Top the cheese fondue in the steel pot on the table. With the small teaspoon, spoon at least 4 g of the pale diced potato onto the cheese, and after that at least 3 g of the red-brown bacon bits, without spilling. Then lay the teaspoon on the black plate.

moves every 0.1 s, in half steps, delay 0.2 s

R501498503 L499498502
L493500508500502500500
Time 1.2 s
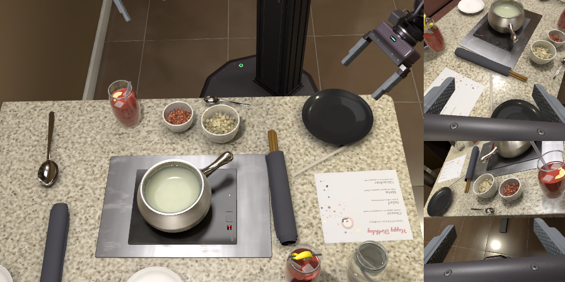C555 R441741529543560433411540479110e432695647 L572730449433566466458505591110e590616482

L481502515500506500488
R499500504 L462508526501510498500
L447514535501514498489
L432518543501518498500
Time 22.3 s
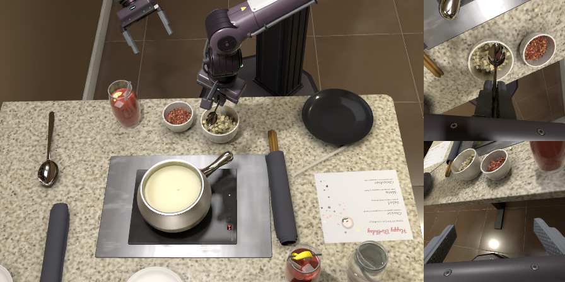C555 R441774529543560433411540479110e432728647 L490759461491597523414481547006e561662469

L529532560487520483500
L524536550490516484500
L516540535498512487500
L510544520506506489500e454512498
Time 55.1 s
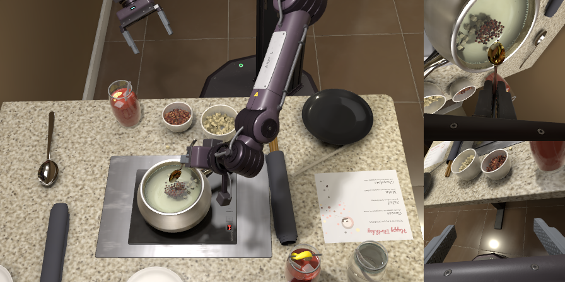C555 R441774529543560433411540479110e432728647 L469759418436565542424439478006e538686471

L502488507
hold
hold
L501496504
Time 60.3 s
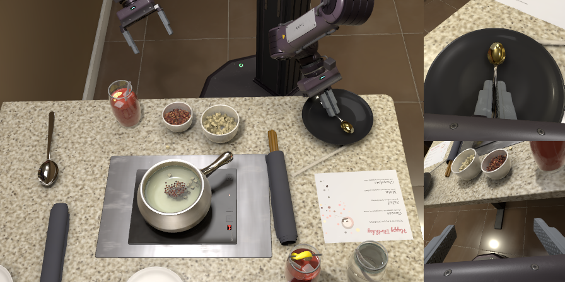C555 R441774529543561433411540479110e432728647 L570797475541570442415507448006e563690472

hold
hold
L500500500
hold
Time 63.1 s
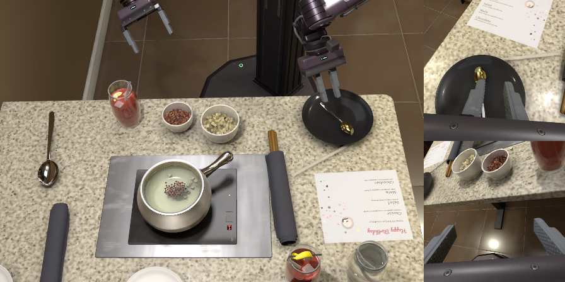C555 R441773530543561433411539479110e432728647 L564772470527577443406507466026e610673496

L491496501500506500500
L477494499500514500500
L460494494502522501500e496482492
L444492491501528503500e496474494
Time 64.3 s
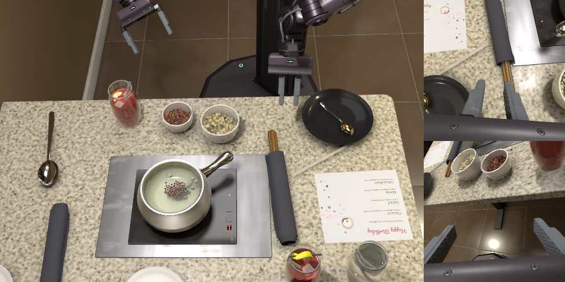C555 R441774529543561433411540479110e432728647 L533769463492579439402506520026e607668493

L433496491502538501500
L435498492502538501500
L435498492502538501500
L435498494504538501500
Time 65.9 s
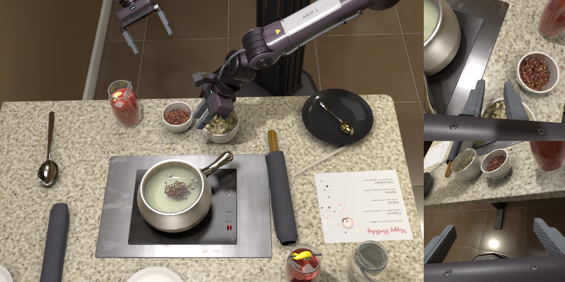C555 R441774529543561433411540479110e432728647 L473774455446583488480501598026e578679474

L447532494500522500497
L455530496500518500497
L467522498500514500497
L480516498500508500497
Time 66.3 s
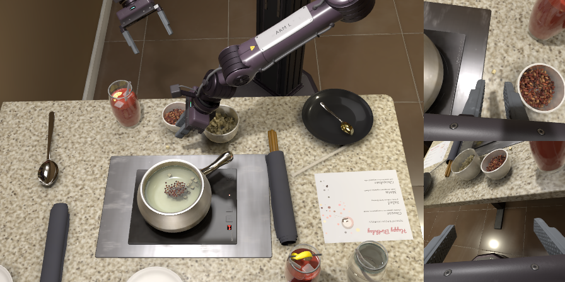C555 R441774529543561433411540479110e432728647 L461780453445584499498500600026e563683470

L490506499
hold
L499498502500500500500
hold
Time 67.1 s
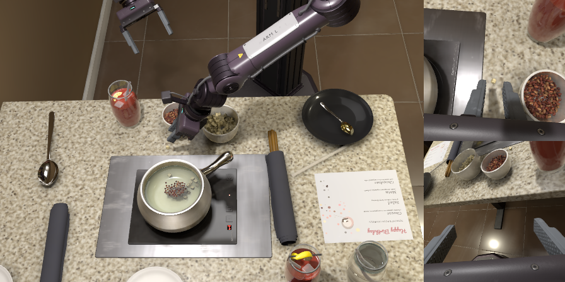C555 R441774529543561433411540479110e432728647 L456784453445584503506500600023e555686470

hold
L497508503
L492520504500500500497
L486532504
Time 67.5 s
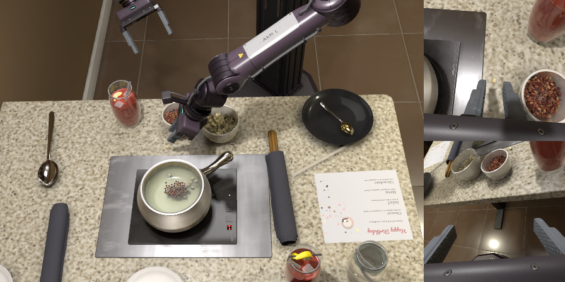C555 R441774529543561433411540479110e432728647 L456784453445584503506500600023e556686470

L482540503498500499500
L484540503
L488536505
L492528504
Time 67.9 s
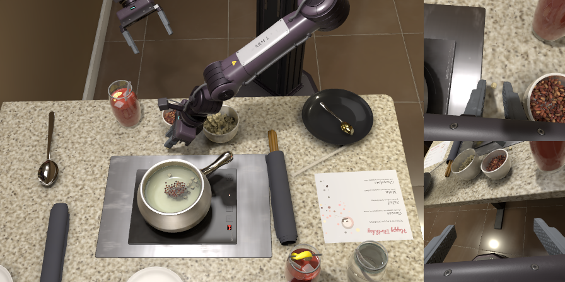C555 R441774529543561433411540479110e432728647 L452792453446584503506500600021e550690471

L493518502
L497512501
L497508501
hold
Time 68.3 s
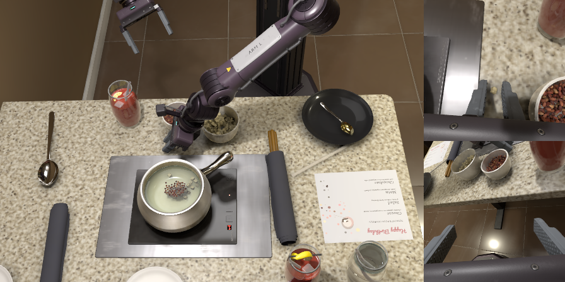C555 R441774529543560433411540479110e432728647 L450798453446584503506500600020e546694472

hold
hold
hold
hold
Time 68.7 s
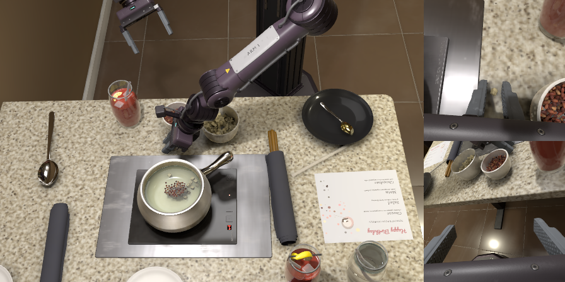C555 R441774529543560433411540479110e432728647 L450799453446584503506500600020e545695472

hold
L504498501
hold
hold
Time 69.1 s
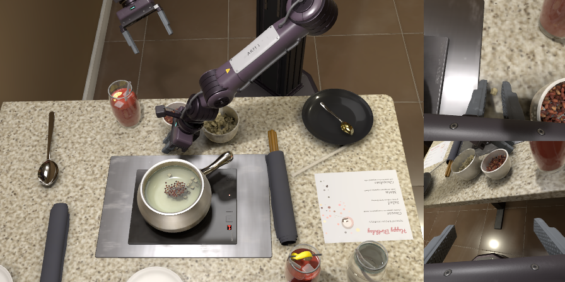C555 R441774529543561433411540479110e432728647 L450799453446584503506500600020e545695472

hold
L499498502500500500497
L497498501500500500496
hold
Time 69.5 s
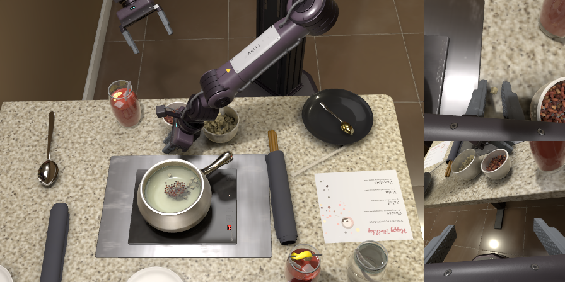C555 R441774529543561433411540479110e432728647 L450799453446584503506500600020e545695472

hold
L501498503
L501498503500500500497
hold
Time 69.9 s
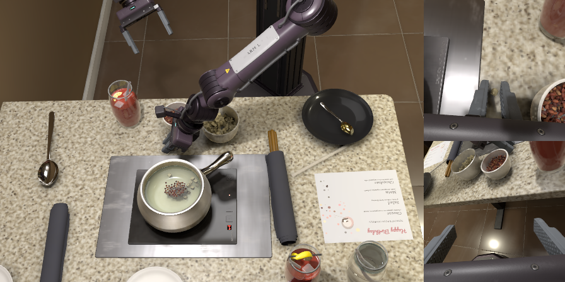C555 R441774529543560433411540479110e432728647 L450799453446584503506500600016e545695472

L501498503500500500497
hold
L501498503500500500497
hold
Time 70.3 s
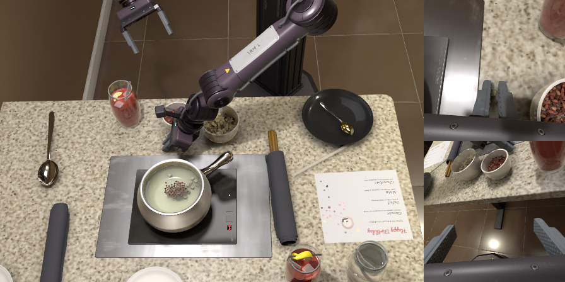C555 R441774529543560433411540479110e432728647 L450799453446584503506500600009e545695472

hold
L499498502499500502497
hold
hold
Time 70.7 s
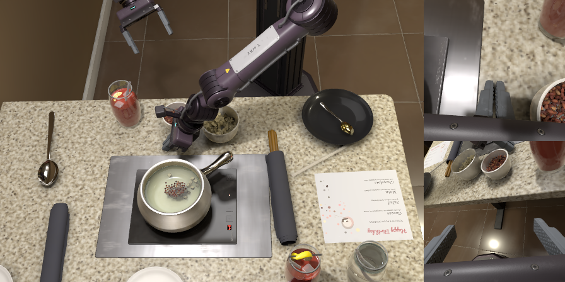C555 R441774529543561433411540479110e432728647 L450799453446584503506500600003e545695472

L502498501
hold
hold
hold
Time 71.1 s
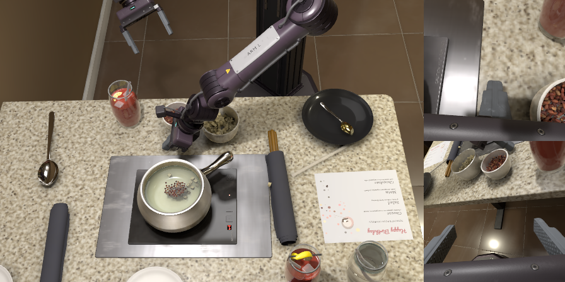C555 R441774529543561433411540479110e432728647 L450799453445584503506500600000e545695472

hold
hold
hold
L501496503
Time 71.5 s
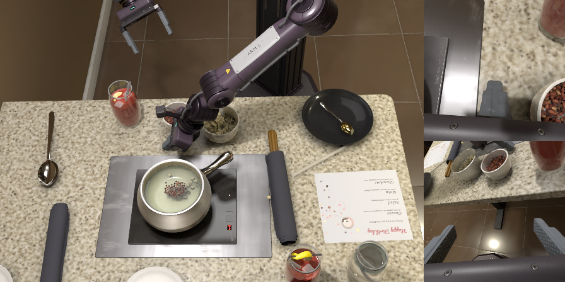C555 R441774529543560433411540479110e432728647 L450799453445584503506500600000e545695472

L506486502501500498500
L510474501499500496508
L514458502499498496500
L518444504500498494510
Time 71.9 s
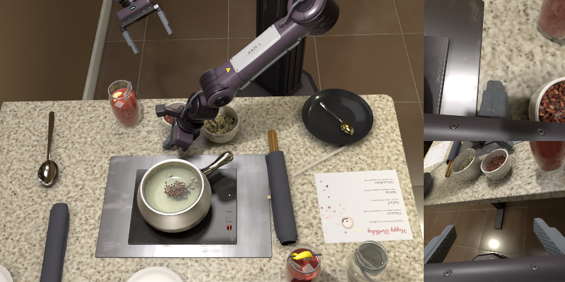C555 R441774529543560433411540479110e432728647 L450797453446584503506500600000e545694472

L526434498501498492500
L533430494501498490509
L545430485500498487500
L556432476500496485505
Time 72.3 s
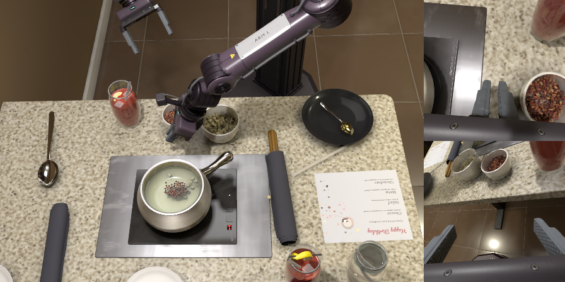C555 R441774529543560433411540479110e432728647 L455785453451587502504500600015e551687470

L567440469501496484500
L573450462501496484500e526464498
L579464456501496484500e525466502
L584476453500496485500
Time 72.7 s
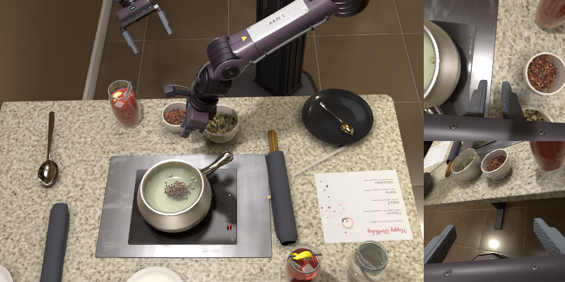C555 R441774529543560433411540479110e432728647 L468771447460592501501500600020e560678469

L587488450500496485500
L588498448500496485503
L584508447500496485500
L580516446499496485500
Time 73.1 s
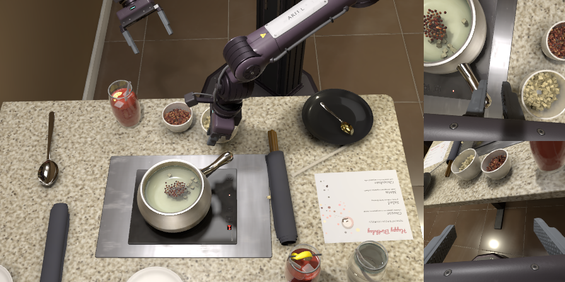C555 R441774529543561433411540479110e432728647 L484767437469595500498499600020e567673470

L576522445499496485500
L575530444500498487500
L568536450499498489500
L560540458499498491500
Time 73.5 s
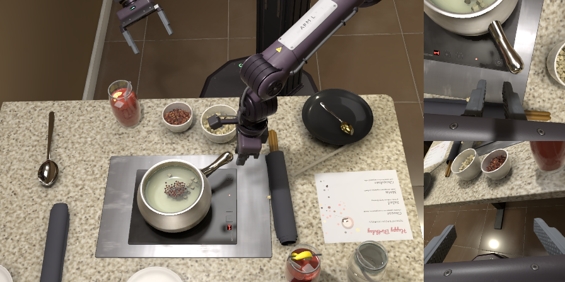C555 R441774529543561433411540479110e432728647 L504772423481598499495500600023e568673470

L548540467499498496500
L537536476
L528528486
L517518493
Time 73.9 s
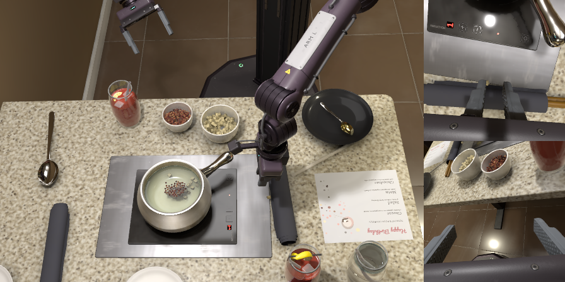C555 R441774529543561433411540479110e432728647 L516781413486599499494500600023e564676469

L509508499
hold
hold
hold
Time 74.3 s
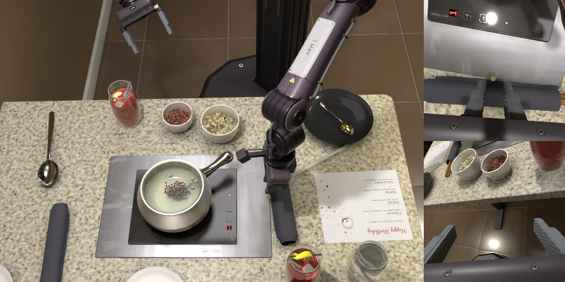C555 R441774529543561433411540479110e432728647 L519785411486599499494500600023e563679469

hold
L499496504
hold
L499498504
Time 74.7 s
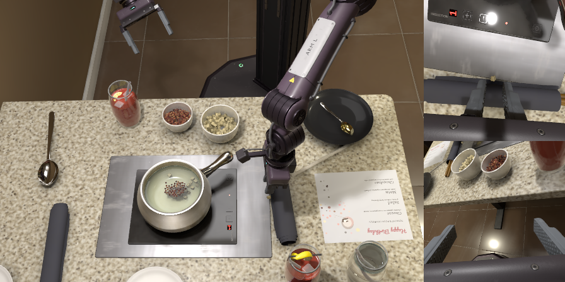C555 R441774529543561433411540479110e432728647 L519785412486599499494500600023e563679469

L499498504
hold
hold
L501504503499500496500
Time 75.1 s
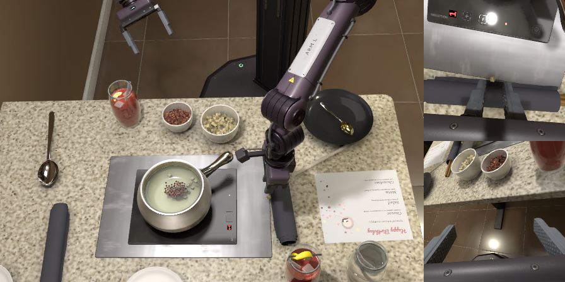C555 R441774529543561433411540479110e432728647 L519785412486599499493500600023e563679469

L499514502501500490500
L499526502501500484500
L500534500502500482500
L500534500501500484500
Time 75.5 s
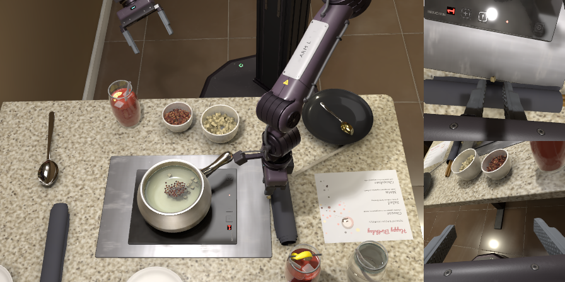C555 R441774529543561433411540479110e432728647 L519787411491600499493500600023e560680469

L501532503500500487500
L503528503
L505524504499500497500
L505518504
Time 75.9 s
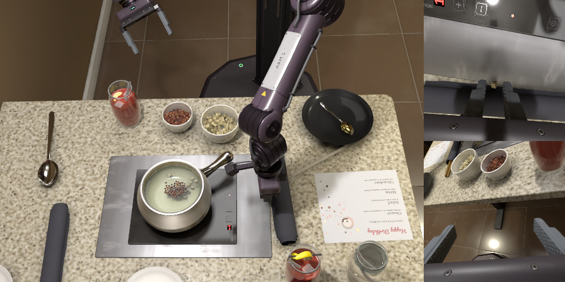C555 R441774529543561433411540479110e432728647 L519795411501600500493500600023e547686470

L503514505
L503510503
L501506503
hold
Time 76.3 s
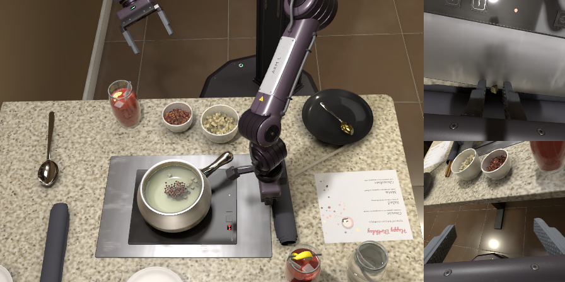C555 R441774529543561433411540479110e432728647 L519799411502600500493500600023e543690471

hold
hold
L500502506500500500497
hold
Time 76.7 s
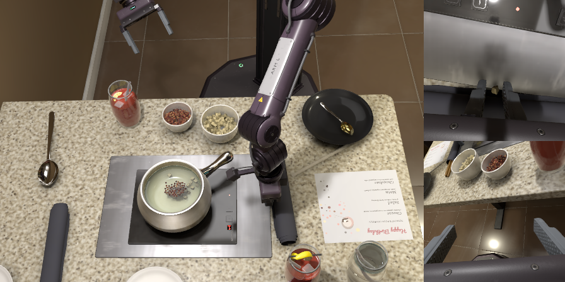C555 R441774529543561433411540479110e432728647 L520800411502600500493500600023e542691471

hold
L500502506500500500496
hold
hold
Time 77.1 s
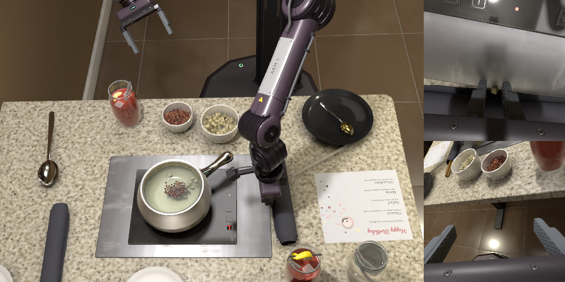C555 R441774529543560433411540479110e432728647 L520800411502600500493500600019e542691471

L501502504500500500497
hold
hold
hold
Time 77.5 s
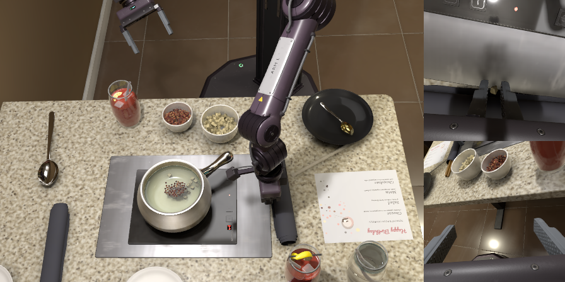C555 R441774529543560433411540479110e432728647 L520800411502600500493500600017e543691471

hold
hold
hold
hold
